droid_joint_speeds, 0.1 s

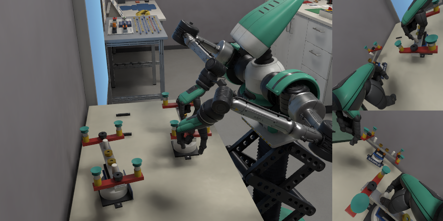R joints 132 12 -97 113 79 -83 103, 414 94 171, 4 4 -100, 100 0 4, 3, tips 21 34 123, 16 60 125, 7 45 63, -10 43 56, -22 42 50. L joints 92 81 -59 106 109 -78 -23, 477 312 195, 0 0 -100, -65 76 0, 29, tips 16 -16 124, 15 -77 125, 6 -44 74, -10 -40 66, -21 -39 59. Torso joints 200. Base. Camera 787 1196 786, -23 -87 -44, -96 27 -3

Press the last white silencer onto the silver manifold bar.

[0.00, 0.00, 0.00, 0.01, 0.00, -0.01, 0.01, 1.00, 0.000, 0.000, 0.000, 0.000, 0.000, 0.000, 0.000, 0.000, 0.000, 0.000, 0.000, 0.000, 0.000, 0.000, 0.000, 0.00, 0.01, 0.00, 0.01, 0.01, 0.00, 0.00, 0.69, 0.000, 0.000, 0.000, 0.000, 0.000, 0.000, 0.000, 0.000, 0.000, 0.000, 0.000, 0.000, 0.000, 0.000, 0.000, 0.001, 0.000, 0.000, 0.00]
